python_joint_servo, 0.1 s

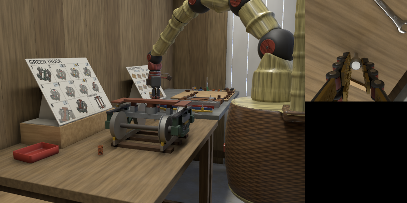R joints 31 38 31 62 0 48 -61, 633 -365 76, 0 0 -100, 49 -87 0, 20. Torso joints 256. Base. Camera 62 1103 364, 37 -92 -16, -93 -37 -1
arm.servo_j([0.546, 0.670, 0.547, 1.080, 0.003, 0.843, -1.066])
arm.gripper.move(0.020)
torso.move(0.256)
base.move(0.000, 0.000, 0.000)

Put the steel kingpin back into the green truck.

arm.servo_j([0.546, 0.664, 0.546, 1.083, 0.002, 0.847, -1.065])
arm.gripper.move(0.010)
